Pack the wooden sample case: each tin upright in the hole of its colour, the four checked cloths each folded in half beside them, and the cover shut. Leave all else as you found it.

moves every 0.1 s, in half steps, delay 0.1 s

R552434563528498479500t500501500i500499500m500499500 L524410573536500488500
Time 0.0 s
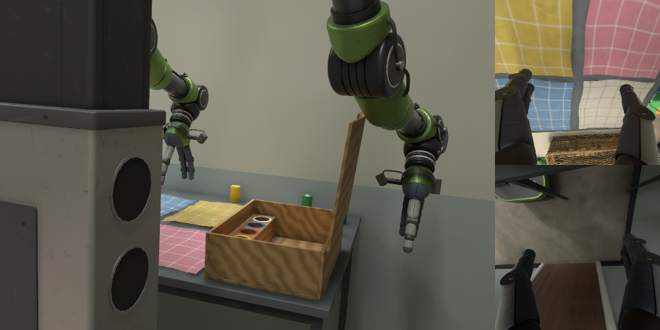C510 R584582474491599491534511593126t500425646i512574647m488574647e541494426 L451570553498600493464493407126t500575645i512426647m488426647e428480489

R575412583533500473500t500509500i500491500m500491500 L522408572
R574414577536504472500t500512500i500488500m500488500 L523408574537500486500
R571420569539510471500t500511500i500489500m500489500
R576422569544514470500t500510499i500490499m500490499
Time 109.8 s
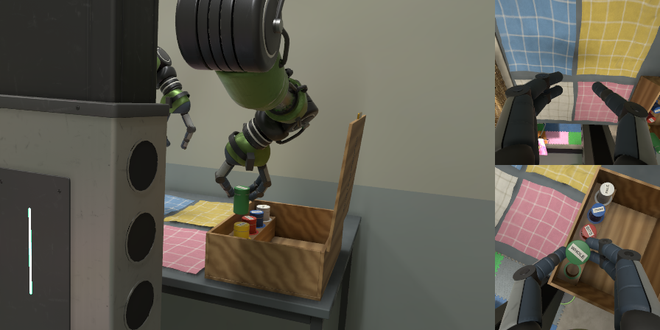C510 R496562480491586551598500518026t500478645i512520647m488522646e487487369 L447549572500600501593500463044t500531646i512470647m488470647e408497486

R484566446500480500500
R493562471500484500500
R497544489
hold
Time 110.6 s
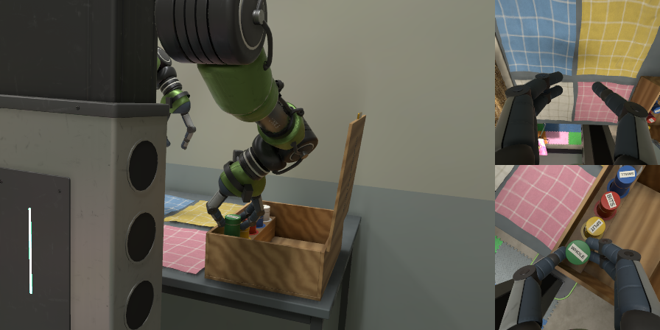C510 R493574472485586549596500529026t500478645i512520647m488522646e484488371 L447549572500600501593500463044t500531646i512470647m488470647e408497486

hold
hold
R502506497
hold
hold
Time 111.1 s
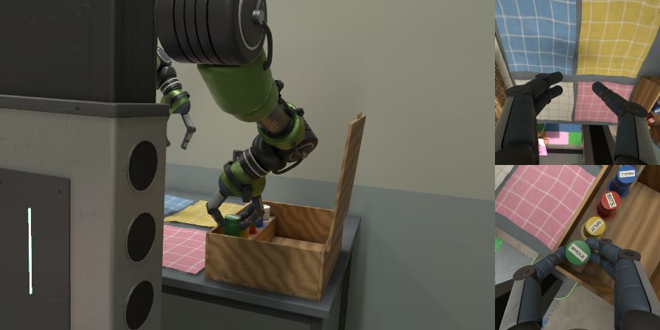C510 R494574472485586549596500529026t500478645i512520647m488522646e484488372 L447549572500600501593500463044t500531646i512470647m488470647e408497486

hold
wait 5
R498504495498500499500
R498506495497500501500
R498508495496500500500
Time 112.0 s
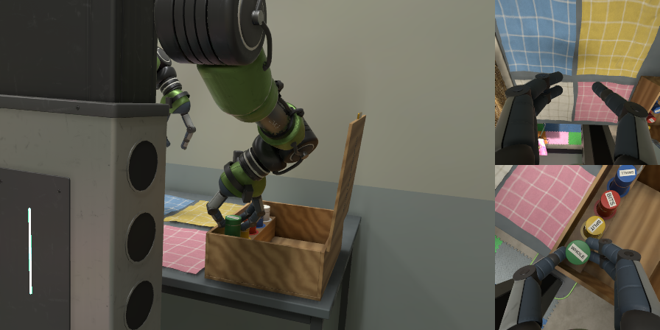C510 R493574472485586549596500529026t500478645i512520647m488522646e485488371 L447549572500600501593500463044t500531646i512470647m488470647e408497486

R498510495493500501500
R498510495493500501500
R498510495494500499500
hold
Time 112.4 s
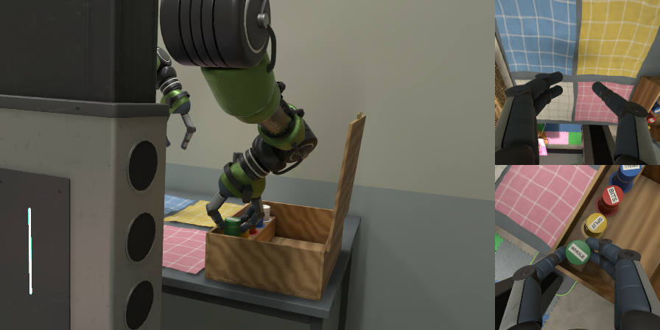C510 R493575471485588545596501529026t500478645i512520647m488522646e486489372 L447549572500600501593500463044t500531646i512470647m488470647e408497486

L500494500
hold
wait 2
R499506497
R499508497
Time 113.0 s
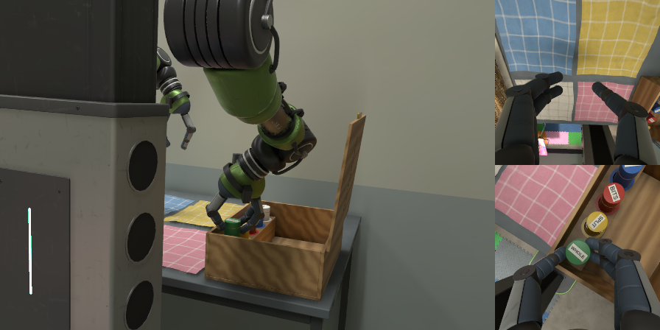C510 R493575471486588545596501529026t500478645i512520647m488522646e487489372 L447549572500600501593500463044t500531646i512470647m488470647e408497486

R499512497499502502500
R497516496
R497518496
R497518496500502500500 L499496502
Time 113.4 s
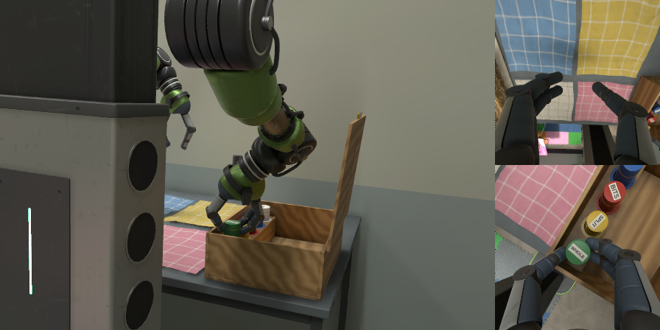C510 R493577471485588544596501528026t500478645i512520647m488522646e487489373 L447549572500600501593500463044t500531646i512470647m488470647e408497486

R499516497
R499514497500502500500
hold
hold
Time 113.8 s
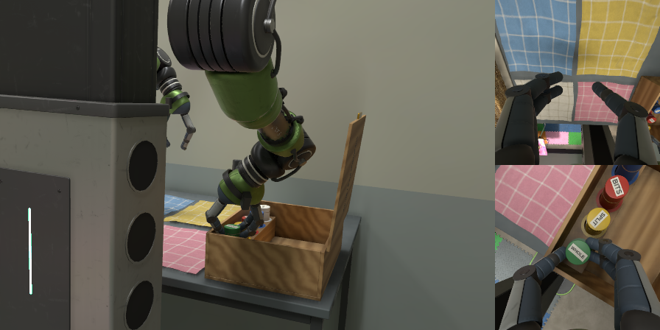C510 R493579471486589544596501528026t500478645i512520647m488522646e487490373 L446549572500600501593500463044t500531646i512470647m488470647e408497486

hold
Rt500501500i500506500m500506500
Rt500501500i500505500
Rt500500499i500505499
Rt500499500i500504499m500505499
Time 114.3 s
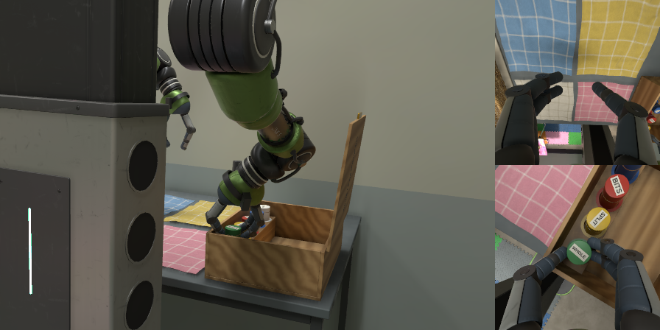C510 R493579471486588544596501527030t500478645i512525647m488527647e487490373 L446549572500600501593500463044t500531646i512470647m488470647e408497486

Rt500499500i500505500m500504500
Ri500503500
Rm500501500
hold
